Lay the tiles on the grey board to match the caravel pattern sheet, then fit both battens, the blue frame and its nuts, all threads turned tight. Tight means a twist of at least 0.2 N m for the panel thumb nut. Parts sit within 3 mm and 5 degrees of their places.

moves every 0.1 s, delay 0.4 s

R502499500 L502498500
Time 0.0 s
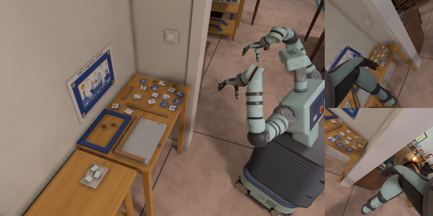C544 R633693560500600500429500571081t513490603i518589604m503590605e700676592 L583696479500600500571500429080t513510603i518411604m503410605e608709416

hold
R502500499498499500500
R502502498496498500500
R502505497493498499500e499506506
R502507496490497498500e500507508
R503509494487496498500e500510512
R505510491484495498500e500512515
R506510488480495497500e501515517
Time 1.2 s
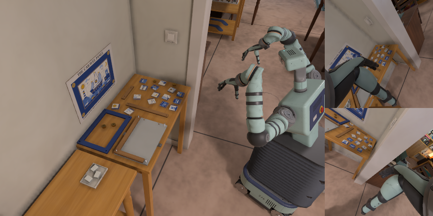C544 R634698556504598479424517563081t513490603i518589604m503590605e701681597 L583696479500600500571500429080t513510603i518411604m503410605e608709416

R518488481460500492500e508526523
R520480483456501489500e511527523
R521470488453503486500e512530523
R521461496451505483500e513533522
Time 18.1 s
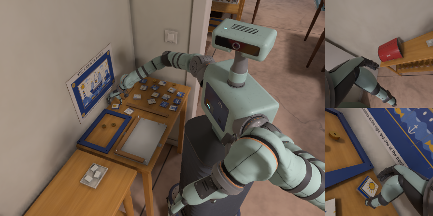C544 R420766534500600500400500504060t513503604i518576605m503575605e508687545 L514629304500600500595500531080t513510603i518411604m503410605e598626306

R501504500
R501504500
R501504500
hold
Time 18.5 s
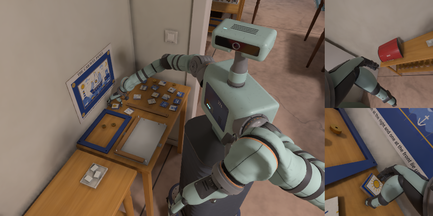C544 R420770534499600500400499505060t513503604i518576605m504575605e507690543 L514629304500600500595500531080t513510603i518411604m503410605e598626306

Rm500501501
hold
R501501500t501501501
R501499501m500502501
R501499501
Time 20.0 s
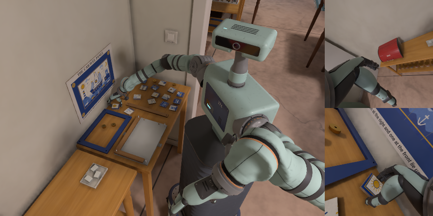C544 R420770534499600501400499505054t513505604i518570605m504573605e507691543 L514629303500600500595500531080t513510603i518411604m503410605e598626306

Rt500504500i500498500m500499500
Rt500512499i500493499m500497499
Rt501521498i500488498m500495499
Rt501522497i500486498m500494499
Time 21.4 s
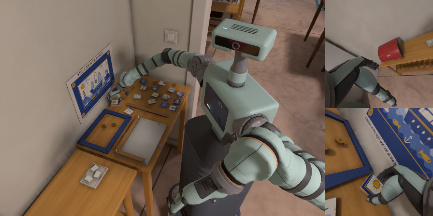C544 R421759531499600501400499494045t513509604i517566605m503567605e508682548 L514629304500600500595500531080t513510603i518411604m503410605e598626306

R509498478500467500500
R510498478499468500500
R509499478499468500500
R509499478500468500500
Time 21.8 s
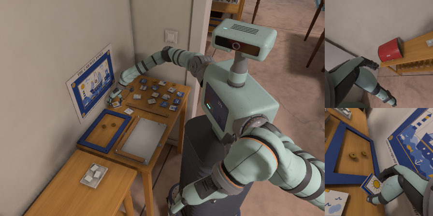C544 R424757524500600501410500456045t513509604i517566605m503567605e508682548 L514629304500600500595500531080t513510603i518411604m503410605e598626306

R509499478500468499500
R508498478500468499500
R508498479500469499500
R509499479500469500500
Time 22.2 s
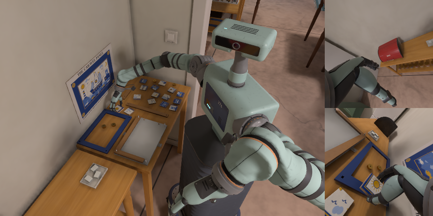C544 R428757513499600500447500415045t513509604i517566605m503567605e506688543 L514629304500600500595500531080t513510603i518411604m503410605e598626306

R509499479501468500500
R509498479501468499500
R509498478501468499500
R509499478501468500500
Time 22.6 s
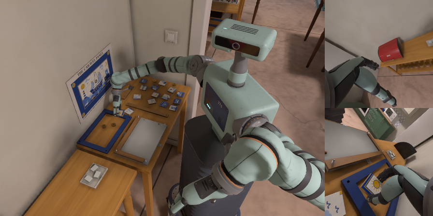C544 R431757503499600500492500400045t513509604i517566605m503567605e499691536 L514629304500600500595500531080t513510603i518411604m503410605e598626306

R509499478500469499500
R509498479501469499500
R509498479501469500500
R509498479501468500500
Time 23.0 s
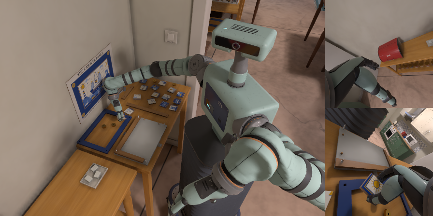C544 R434757495499600500535500406045t513509604i517566605m503567605e491693526 L514629304500600500595500531080t513510603i518411604m503410605e598626306

R509498479500468500500
R509499478500469499500
R509499478501469499500
R509498479501469500500
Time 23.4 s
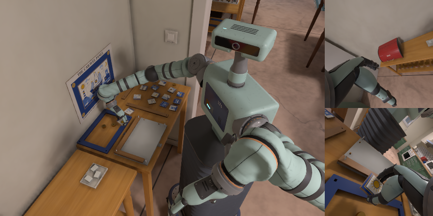C544 R438757484499600500578501438045t513509604i517566605m503567605e485693516 L514629303500600500595500531080t513510603i518411604m503410605e598626306

R509498479500469500500
R509499480500468500500
R508499479500468500500
R509499479500469500500e494495482
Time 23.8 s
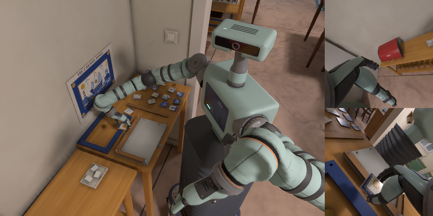C544 R441757476500600500597500476045t513509604i517566605m503567605e480694506 L514629303500600500595500531080t513510603i518411604m503410605e598626306

R509498479500469500500e493491484
R509499480500469500500e494493484
R509499480500469500500e495494483
R509500480500469500500e495494483
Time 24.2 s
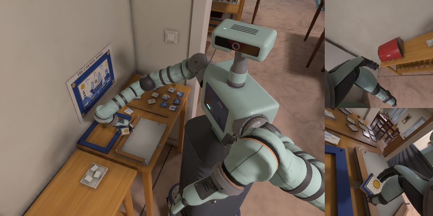C544 R445757465500600500595500530045t513509604i517566605m503567605e479694497 L514629303500600500595500531080t513510603i518411604m503410605e598626306

R508500480500470500500e497497484
R507501484500476500500e500502488
R505502490500484500500
R503505496500492500500
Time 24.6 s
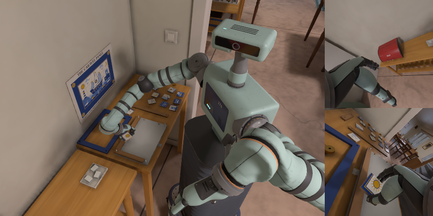C544 R448757456500600500570500571045t513509604i517566605m503567605e476691491 L514629303500600500595500531080t513510603i518411604m503410605e598626306

R502506499500497500500
R501504501
hold
hold
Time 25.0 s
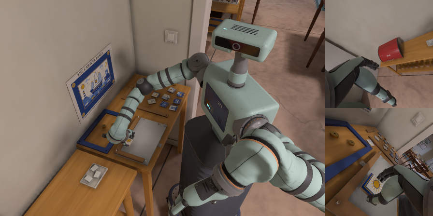C544 R451758448500600501540500592045t513509604i517566605m503567605e476691486 L514629303500600500595500531080t513510603i518411604m503410605e598626306

hold
R500503502
R500508504
R501511503
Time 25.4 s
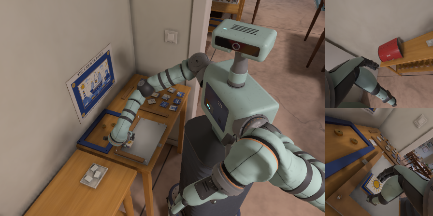C544 R451760448500600501538499593045t513509604i517566605m503567605e476693485 L514629303500600500595500531080t513510603i518411604m503410605e598626306

R501511502
R500508501
R500505501
R499502502
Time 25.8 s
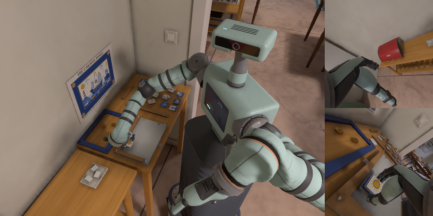C544 R451763449500600501538499593045t513509604i517566605m503567605e477694485 L514629303500600500595500531080t513510603i518411604m503410605e598626306

R498500503
R498499502
hold
hold
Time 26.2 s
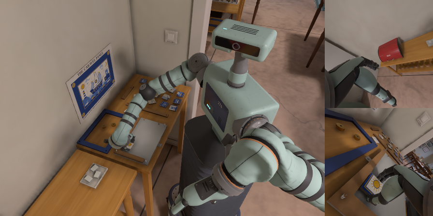C544 R451767449500600501538499593045t513509604i517566605m503567605e479697483 L514629303500600500595500531080t513510603i518411604m503410605e598626306

Rt501517498i501489499m500494500
Rt500506500i500496500m500498500
Rt500499500i500501500m500501500
Rt500499500
Rt500499500i500502500m500502500
Rt500498500i500502500m500502500
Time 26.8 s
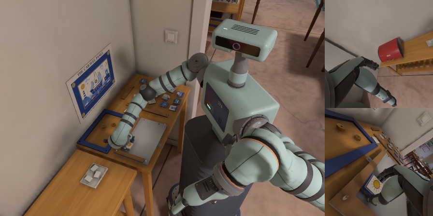C544 R450767449500600501538500592046t512509605i517567605m503567605e479697483 L514629303500600500595500531080t513510603i518411604m503410605e598626306

Rt501496500i500504500m500505500
Rt501496500
Rm500504500
Rt500499500m500503500
R501498502499499500500
R502497502494499502500
R502495503489500504500t500501500m500499500
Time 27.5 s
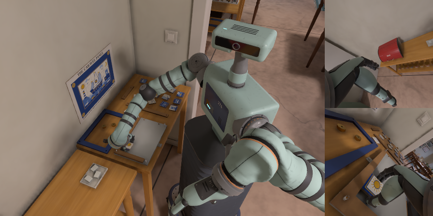C544 R450767449500600501538499593055t512504605i517572605m503572605e479697483 L514629303500600500595500531080t513510603i518411604m503410605e598626306

R501494502487501505500i500501500
R500495500488500505500t500502500
R498497495493500503500
R496498489
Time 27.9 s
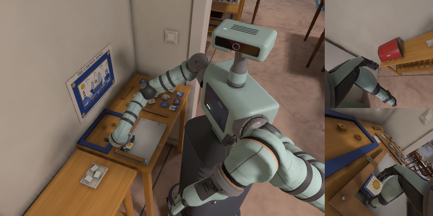C544 R450767449498600497537503593058t512503605i517572605m503575605e479698486 L514629303500600500595500531080t513510603i518411604m503410605e598626306

R495498488
R496498491
hold
R500499500499500500500
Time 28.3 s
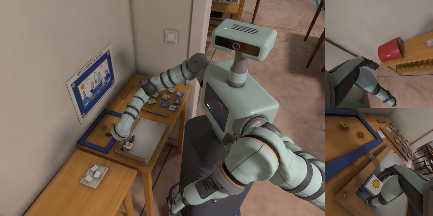C544 R449765447492598481537520591056t512505605i517573605m503574605e481699494 L515629304500600500595500531080t513510603i518411604m503410605e598626306

Ri501499500
Rm501498500
Rm501499500
R501499503
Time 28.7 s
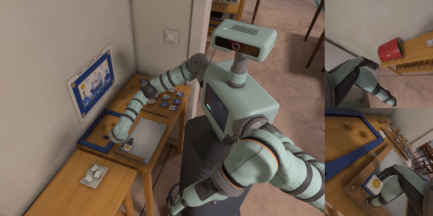C544 R448765444492598482537520591057t512505605i517574605m503574605e480699489 L514630303500600500595500531080t513510603i518411604m503410605e598626306

R502497505501500500500
R502489503506500498500
R501481502511501495500
R499480505511506495500
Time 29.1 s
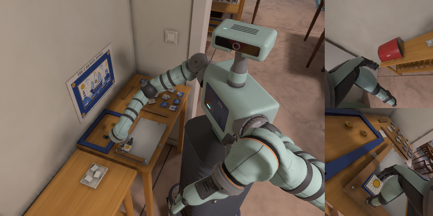C544 R448765444492598481537521591056t512505605i518574605m504574605e480699489 L514629303500600500595500531080t513510603i518411604m503410605e598626306

R498484509509513496500
R499490517505521496500
R499494524503528497500
R499496526501531499500
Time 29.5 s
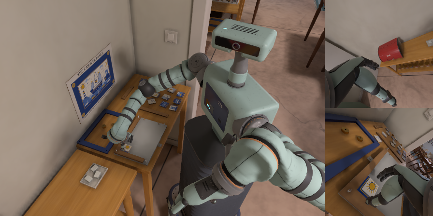C544 R448761445496599489538511592056t512505605i518573605m504573605e478695487 L514629303500600500595500531080t513510603i518411604m503410605e598626306

R498498526500532500500
R498499527500532499500
R499499526500532499500
R499499526500532500500
